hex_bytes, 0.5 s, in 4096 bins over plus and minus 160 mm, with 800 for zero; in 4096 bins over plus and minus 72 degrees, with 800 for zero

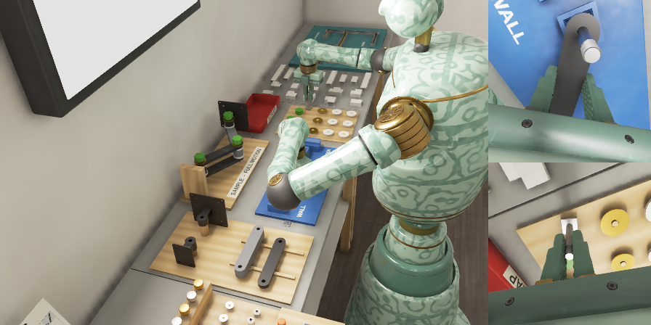R 187 963 1738, 0 100 0, 88 0 -48, 9. L 85 980 1195, 1 100 0, -58 0 81, 32. Base. Camera 1018, -5 59 81, 100 8 0

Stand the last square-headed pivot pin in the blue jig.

6DA8575F18008007CEFFB7FE7FF7F7800800800917800800800
